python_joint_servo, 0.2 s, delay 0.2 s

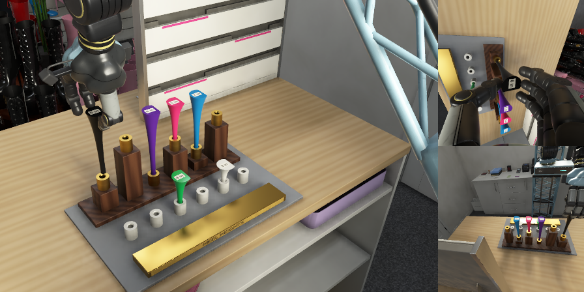R joints -17 34 -6 98 -4 29 8, 831 142 269, 36 -1 -93, 93 13 35, 37, tips 0 -29 176, 30 24 177, 0 31 179, -30 23 177. Torso joints 666. Camera 34 353 736, 70 -44 -57, -51 -86 3
arm.servo_j([-0.291, 0.588, -0.105, 1.703, -0.063, 0.499, 0.133])
arm.gripper.move(0.037)
arm.move_thumb(0.000, -0.029, 0.176)
arm.move_index(0.030, 0.024, 0.177)
arm.move_middle(0.000, 0.031, 0.179)
arm.move_ring(-0.030, 0.023, 0.177)
torso.move(0.666)

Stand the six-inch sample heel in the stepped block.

arm.servo_j([-0.287, 0.599, -0.102, 1.697, -0.061, 0.489, 0.130])
arm.gripper.move(0.022)
arm.move_thumb(0.000, -0.024, 0.174)
arm.move_index(0.030, 0.023, 0.177)
arm.move_middle(0.000, 0.021, 0.176)
